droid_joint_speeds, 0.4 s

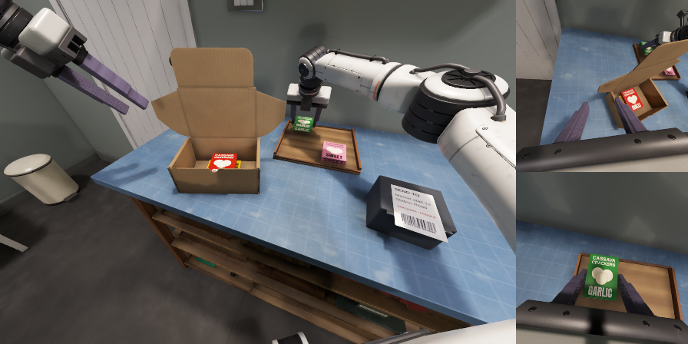R joints 102 23 -105 42 81 -71 51, 745 -338 50, 45 -26 -86, -50 -87 0, 72. L joints 92 33 -48 68 87 -98 10, 614 184 204, 33 -47 -82, -47 -84 28, 62. Torso joints 196. Base. Head -13 41. Camera 152 -18 353, 73 -16 -66, -22 -98 0

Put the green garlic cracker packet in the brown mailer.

[0.01, 0.03, 0.01, 0.03, 0.00, -0.01, -0.02, 0.47, 0.00, 0.00, 0.00, 0.00, 0.00, 0.00, 0.00, 0.51, 0.000, 0.000, 0.000, 0.000, 0.00, 0.00]
